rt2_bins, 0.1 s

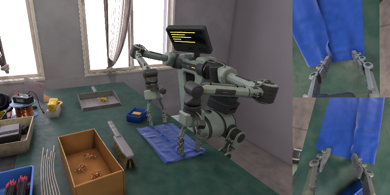R 474 252 788, -1 37 -93, 100 0 -1, 65. L 475 526 787, -2 0 -100, -100 0 2, 65. Camera 928 1109 1244, -39 -86 -32, -91 41 0

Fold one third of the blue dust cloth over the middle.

0 127 128 127 128 128 128 112 127 128 128 128 128 128 111
